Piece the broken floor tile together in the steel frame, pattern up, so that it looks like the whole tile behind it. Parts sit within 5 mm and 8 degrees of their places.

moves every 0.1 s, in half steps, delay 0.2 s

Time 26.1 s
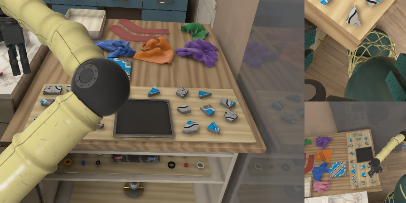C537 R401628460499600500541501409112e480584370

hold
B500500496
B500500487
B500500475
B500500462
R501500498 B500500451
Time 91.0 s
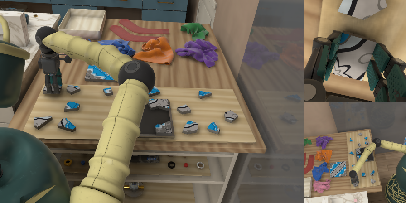C537 R405688519499600500505500400051e496623440

R553476467500472500500
R570492454500460500500
R589498442500452500500
R600498437498446499500
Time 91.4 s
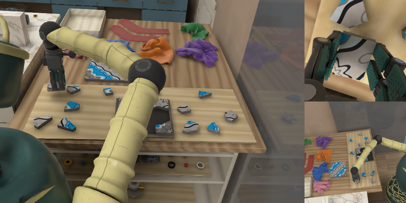C537 R413681513499600500521501402051e504619437

R605498432498442499500
R605500432498442499500
R605500432496442498500
R605498432496442498500
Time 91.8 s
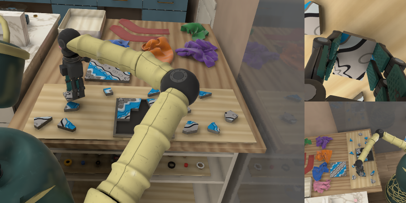C537 R435681499499600501559502420051e528621427

R605498432498442499500e598528433
R605500432498442499500
R605500432496442498500
R602498433498442499500
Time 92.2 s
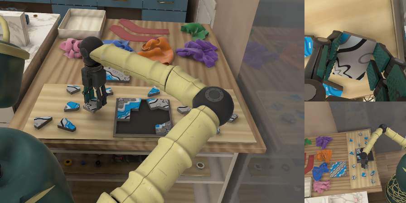C537 R458681483499600501588501453051e551625413

R590502441498448499500
R576506452498458499500
R553512467498470499500e538526456
R533516478498482499500
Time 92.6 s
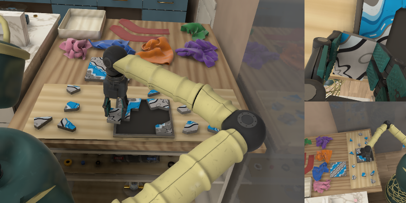C537 R479682469499600500600501492051e570631395

R516514490498492499500
hold
hold
hold
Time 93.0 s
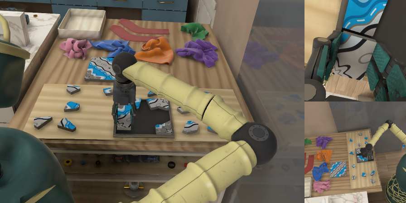C537 R485685465499600499600501504050e576635388

R498502499
R496506498
R498510499
R500514500
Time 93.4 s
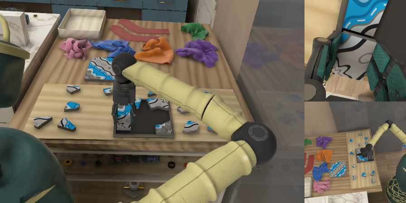C537 R485685465499600499600501504050e576635388

R498518499
R495518497
R495512497
R498506499500500500515
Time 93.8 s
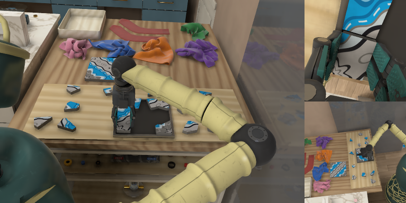C537 R485689465499600499600501504050e576636388

R500500500500500500506
hold
hold
R498498499
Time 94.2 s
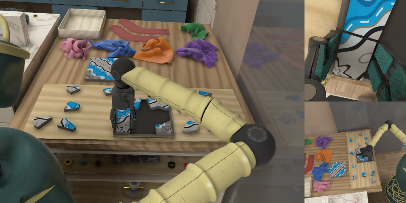C537 R484690465499600499600501504057e576637388

R498486499
R498470504
R492464516500510500500
R484466534500522500494
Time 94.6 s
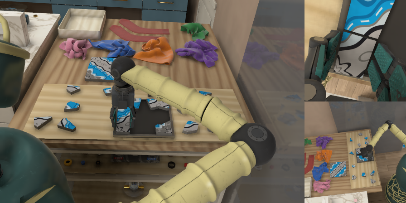C537 R484687465499600499600501504057e576636388

R474474561500538500500e461478546
R465486583500552500500e446482563
R455494605500566500500e430482578
R449498618501574498500e419480583
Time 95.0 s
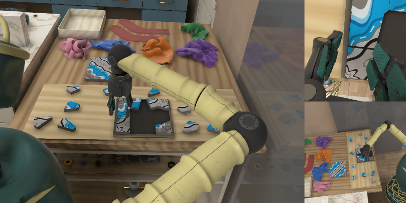C537 R480681475499600499598501482051e571631394

R447500623501576498500
R448502621503576499500
R454506607504570500500
R463512589504558500500
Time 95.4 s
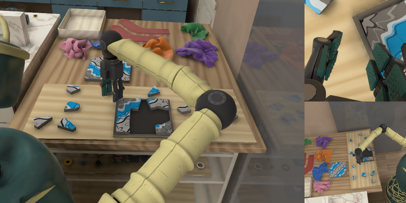C537 R469681501499600498574499432051e553627412

R475518563502540501500
R483522541502524501500
R493516519504512500500
hold
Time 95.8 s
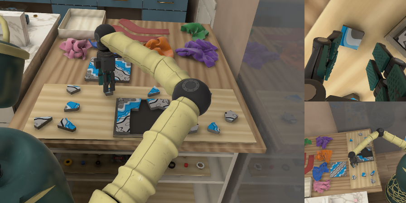C537 R462684518499600498543499410051e537627424

hold
R500498500500500500500
hold
R500502500
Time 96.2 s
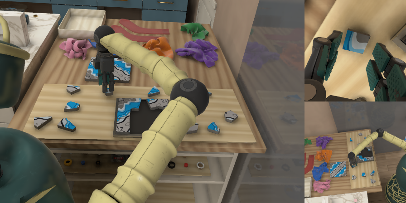C537 R462685520499600500540500408051e536627425

R500514500
R498528499
R498528499
R500518500
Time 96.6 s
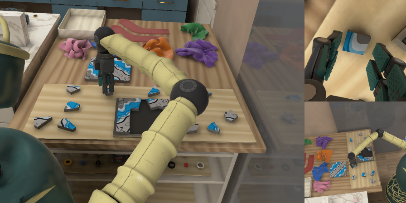C537 R462687520499600500540500408051e536628425

R500508500
R500502500500500500479
R500500500
hold
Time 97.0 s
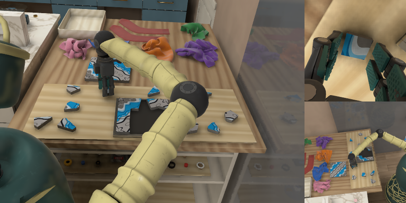C537 R461691520499600500540500408051e536630426

hold
R500498500
R500482500
R501464498
R509456486500502500500
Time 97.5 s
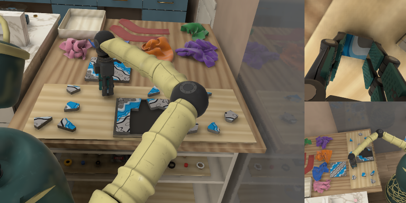C537 R462690520499600500540500408038e536630426

R519462474500504500500
R536478455500506500500
R549494437500510500500
R563498423500512500500
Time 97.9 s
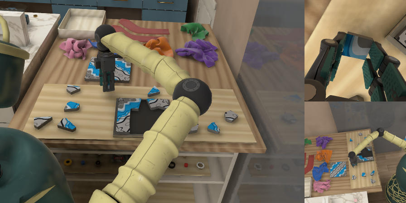C537 R464682517499600500539500408038e539625423

R569498413498512499500e582500428
R571498410497514501500e580502423
R571502410497514501500
R572500408497514501500
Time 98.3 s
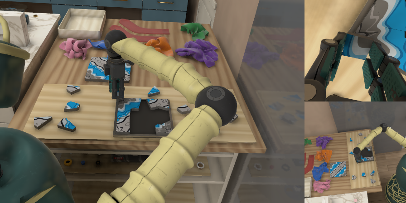C537 R477681500499600501531501405038e555624409

R572498408498514499500
R574500409498514499500
R571500410497512501500e560506405
R562500419497512501500e550508413
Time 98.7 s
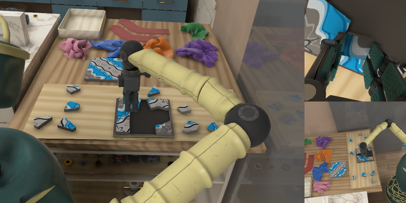C537 R492681480499600501520501402038e571622389

R553502434498510499500e537504427
R536510455498506499500e526510450
R522518473498504499500
R510516487
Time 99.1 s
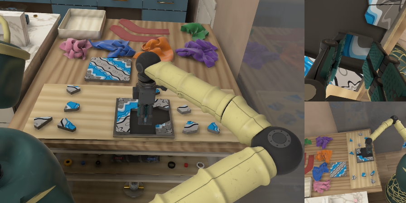C537 R506682463498600501512501401038e583624369

hold
hold
hold
R500502500500502500500
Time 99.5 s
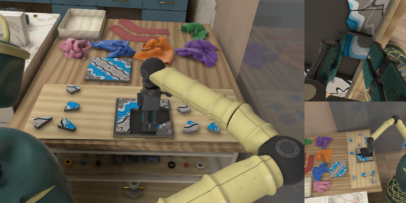C537 R509684459499600500510500401038e585625365

R500504500500504500500
R499510502
R500516500
R501518498
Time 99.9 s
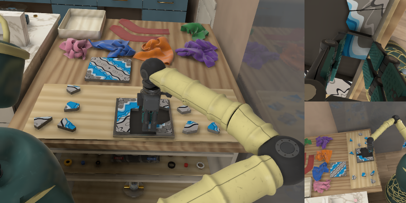C537 R509685459499600500508500400038e585625365

R504518495
R504512497
R500504500500500500515
R497500501500500500507
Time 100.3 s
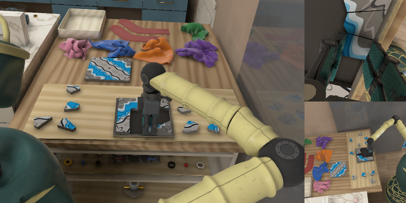C537 R510689458499600500508500400038e585627365

hold
hold
R500496500
R500484500
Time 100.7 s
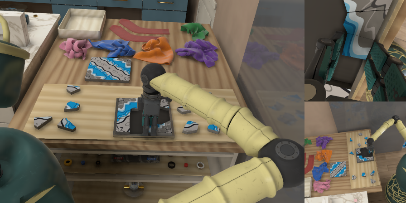C537 R510689458499600500508500400045e586628365

R502470501
R509464509500502500500
R521466521498504499511
R540476541498506499500
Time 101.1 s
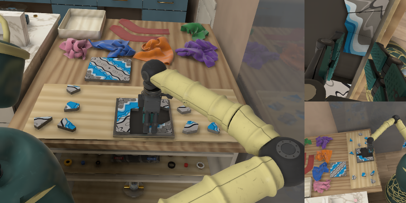C537 R510685459499600500508500400045e585626365

R556488559500508500500e494506517
R571496571500510500500e494512522
R578498579500510500500e492512527
R580498584503510499500e489512532
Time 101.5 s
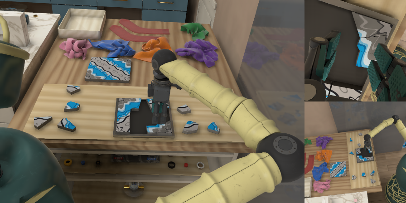C537 R521681469498600499503499400056e584624367

R580500584503512499500e487512536
R581502582501512498500
R583500583501512498500
R583500583501512498500
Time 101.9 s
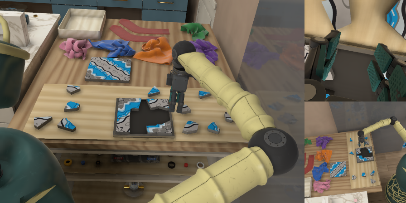C537 R539680487498600499494499400056e582627374

R583502583504512497500
R580502584504512497500
R579502581502510496500
R572508573502510496500
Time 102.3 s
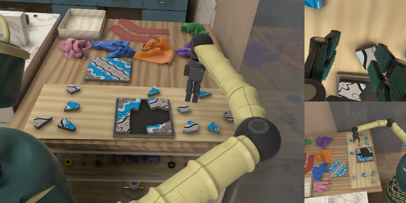C537 R557681505498600500485499401056e576629385

R558516560502508496500
R541522544503506499500
R525522527503504499500
R512514512
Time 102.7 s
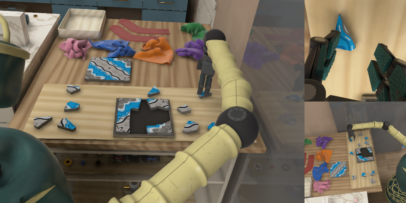C537 R572683520498600499479499402056e567632399

hold
hold
R500500500501500498500
hold
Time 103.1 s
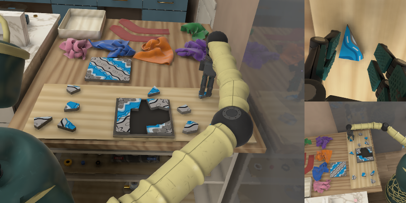C537 R574685522499600500477500403056e565634403

R499506502
R497520501
R497528501
R500524500
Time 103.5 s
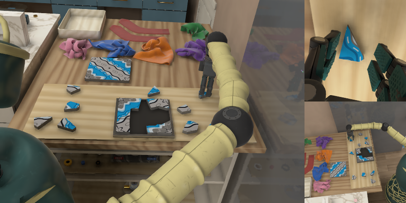C537 R574686522499600501478500403056e565634403

R500512500
R500504500
R500500500500500500479
hold
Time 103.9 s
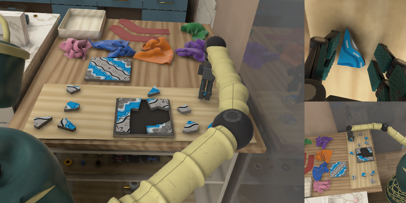C537 R574691522499600500478500403056e565637403

hold
hold
hold
hold
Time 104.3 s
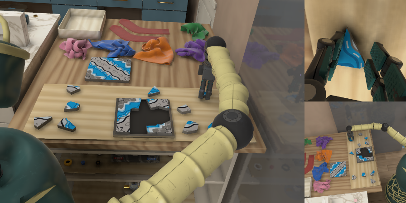C537 R574691522499600500478500403043e565637403

R498488499
R498470499
R494458495500506500500
R487458490500514500500
R474472479500528500500
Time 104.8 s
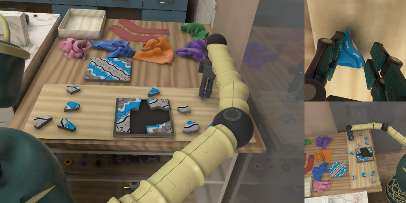C537 R574687522499600500477500403043e565635402

R461486466498544499500e522488466
R448496456500556500500
R442500449499566502500
R436498443499572502500
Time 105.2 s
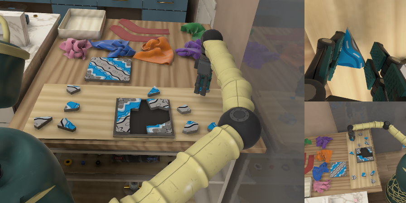C537 R567682516500600501452501412043e568631398

R433498444499576502500
R434500443499576502500
R434500443499574502500
R434498443499574502500
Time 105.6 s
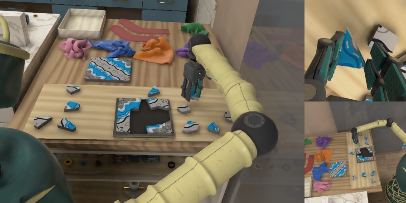C537 R553682504501600501413501451043e574626387

R434498443499574502500
R431500444499576502500
R433500444499576502500e504472473
R435500445499574502500e501472474
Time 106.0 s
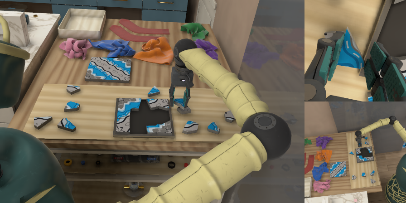C537 R538682492501600501400500506043e576619379

R434498443499574502500e496466476
R434498443499574502500e495464478
R433498444500574500500e491460481
R433500444500574500500
